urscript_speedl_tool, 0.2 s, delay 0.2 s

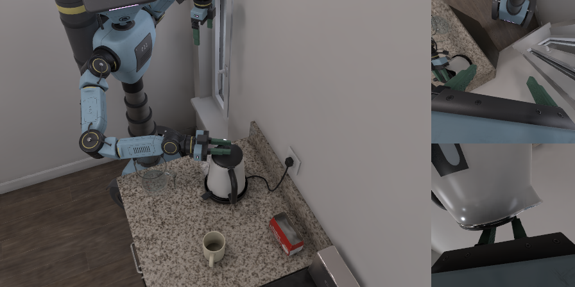R 49 1092 873, 100 3 -6, 6 0 100, 31. L -43 854 1244, 0 100 0, 39 0 92, 110. Camera 2250, 0 77 63, 100 0 0

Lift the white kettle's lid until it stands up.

speedl(in_tool([0.000, 0.000, 0.000, 0.00, 0.00, 0.00]), a=5) # right
rq_move(198) # right
speedl(in_tool([0.000, 0.000, 0.000, 0.00, 0.00, 0.00]), a=5) # left
rq_move(0) # left
